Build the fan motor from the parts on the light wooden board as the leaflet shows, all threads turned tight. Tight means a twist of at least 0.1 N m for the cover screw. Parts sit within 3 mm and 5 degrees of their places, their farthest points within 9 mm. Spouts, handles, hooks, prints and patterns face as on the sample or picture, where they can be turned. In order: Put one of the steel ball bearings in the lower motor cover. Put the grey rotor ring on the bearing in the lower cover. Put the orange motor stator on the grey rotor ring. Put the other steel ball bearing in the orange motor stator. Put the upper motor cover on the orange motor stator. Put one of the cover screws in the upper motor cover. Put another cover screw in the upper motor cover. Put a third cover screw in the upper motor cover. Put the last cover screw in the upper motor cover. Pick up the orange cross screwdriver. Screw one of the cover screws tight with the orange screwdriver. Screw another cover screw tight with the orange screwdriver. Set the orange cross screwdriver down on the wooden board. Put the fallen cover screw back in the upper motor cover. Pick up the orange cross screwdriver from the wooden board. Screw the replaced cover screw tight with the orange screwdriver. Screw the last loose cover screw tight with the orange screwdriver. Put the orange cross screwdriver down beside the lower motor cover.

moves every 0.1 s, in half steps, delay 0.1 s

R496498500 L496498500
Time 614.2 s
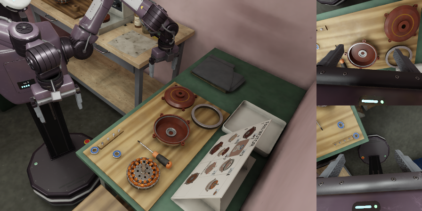C546 R427649375500600500417500445110e344579403 L513664458500600500583500555110e453591506

R496496500 L496494500
R496486500e506488499 L496484500e504486496
R496470500e506472497 L498470500e504472498
R496458500e506462499 L498458502e504462498
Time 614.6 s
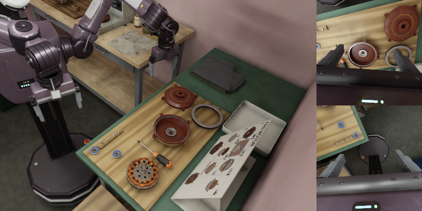C546 R427645375500600500417500445110e344576403 L513661458500600500583500555110e453587506

R496452502e506460501 L496450502e501456494
R496448502e506460501 L496448500e499454492
R496454500e506460501 L496454500e501458494
R498460500e506462499 L496458500e504462498
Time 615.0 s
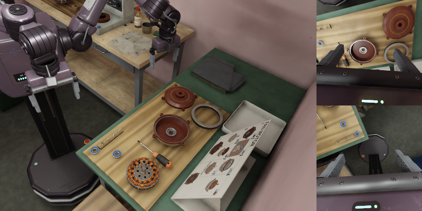C546 R427635375500600500417500445110e344567404 L513650458500600500583500555110e453578506

R498460500e506462497 L496460500e504462498
R496458500e504462500 L498458500e504460496
R496458500e504462500 L496458500e504460496
R496458500e506462497 L496458500e504460496
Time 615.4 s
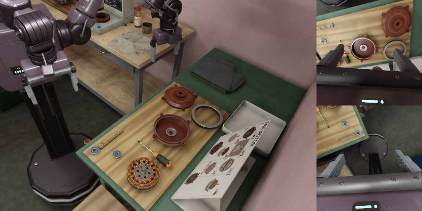C546 R428626375500600500417500445110e344558404 L513641458500600500583500555110e453569506

R496460502e506462497 L496460500e504460498
R496460502e506462497 L496460502e504460498
R496464500e506462497 L496460502e506462497
R496470500e505462495 L496468500e508466501
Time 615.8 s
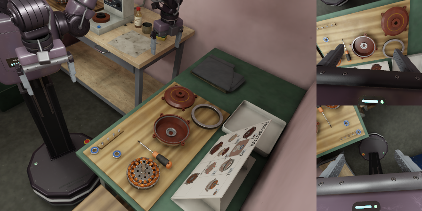C546 R428618375500600500417500445110e344551404 L513633458500600500583500555110e453562506

R496484500e505476495 L496482500e508478499
hold
hold
hold
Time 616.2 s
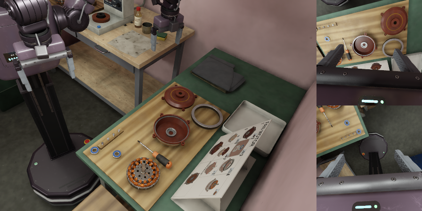C546 R428615375500600500417500445110e344545403 L513631458500600500583500555110e453557507

hold
L496498500
B502503502
B507510507
B513521514
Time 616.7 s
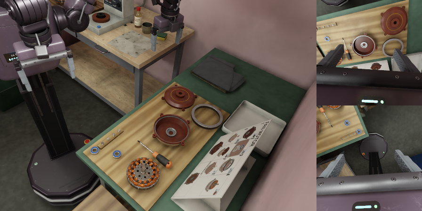C546 R428615375500600500417500444110e347546403 L513630459500600500583500556110e455557507

B519531521
B524540526
B528546530
B529548532
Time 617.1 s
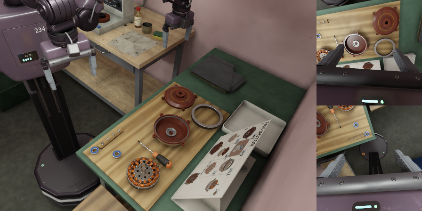C546 R452615380500600500421500439110e371546403 L531630470500600500579500561110e471557515

B528547532
B526543529
B522536524
B517528519
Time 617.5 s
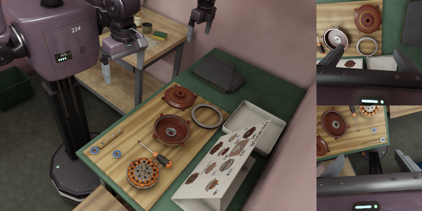C546 R481615391499600500426499432110e393545405 L552631486499600500574501568110e485557525

B511518513
B505508506
hold
hold
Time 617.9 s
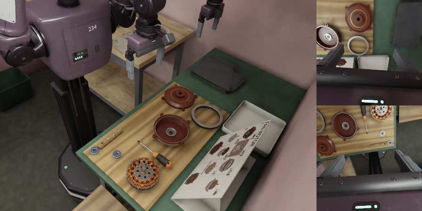C546 R494615396500600500429500429110e405545407 L561631495499600500571501571110e492557530

hold
hold
hold
hold
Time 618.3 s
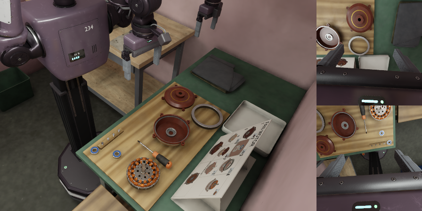C546 R492615395500600500429500429110e406546407 L560630494500600500571500571110e492557530

hold
hold
hold
hold
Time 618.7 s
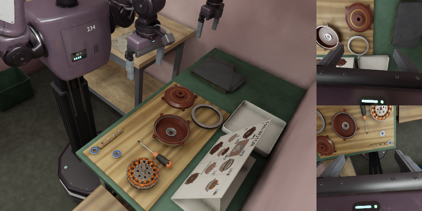C546 R494615396500600500429500429110e405545407 L561631494500600500571500571110e492557530

L498500500
L500506502498500500500
L498510504496498502500
L497512506494498503500
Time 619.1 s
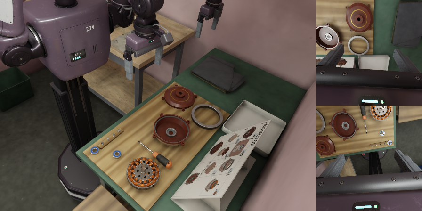C546 R493615396500600500429500429110e406546407 L561631494499600499571501571110e493558531

L495514507492498503500
L495520507491496505500
L495528507489496505500
R498500500 L496534504489496505500
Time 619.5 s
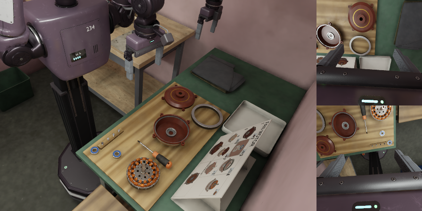C546 R493615396500600500429500429110e405545407 L560636496496600493569508572110e494562536

L494540501487496508500
L494546497485496510500e524546533
L491550491483496510500e526554535
L486556485481498510500e524558533
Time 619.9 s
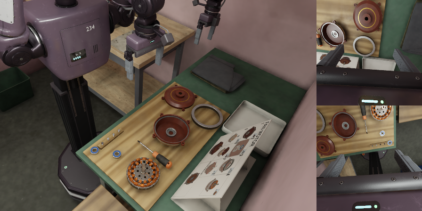C546 R493615396500600500429500429110e406545407 L560646496490598481566521573110e498572543

L483560476481500512500e526562529
L480562466479500512500e531570525
L477564454480502514500e531572521
L471566443478504515500e534576512
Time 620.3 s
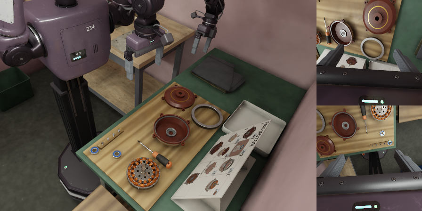C546 R493615396500600500429500429110e406545407 L557658491482593468563536569110e502583549

L466566431478506515500e535580506
L459562420478508515500e536584500
L451558409480510516500e543588485
L444550398480514516500e545588475
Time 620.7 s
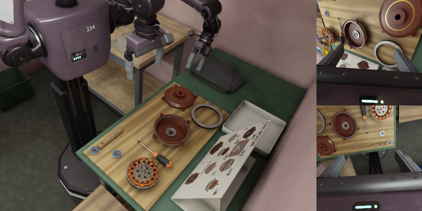C546 R493615396500600500429500429110e405545407 L549675473468582453560556557110e512605549

L435544389480516514500
L426534380479520512500
L417524377479522512500e544582443
L409514376481524510500e541564433
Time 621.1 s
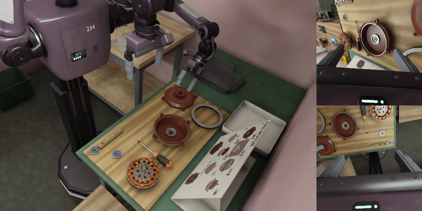C546 R493615396500600500429500429110e405545407 L537683451454571447560569541110e519619543

L399504375483528508500e541556419
L387496380485530508500e536556409
L382488387485530506500e531546404
L375482396486532502500e526532398
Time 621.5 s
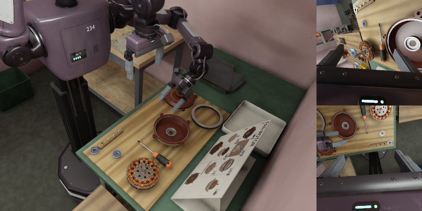C546 R493615396500600500429500429110e405545407 L512685419436559451560578516110e529635521

L368478407488534499500e522520393
L366476419488536497500e517510385
L363476433489536493500e509500386
L365478449491534491500e503488389
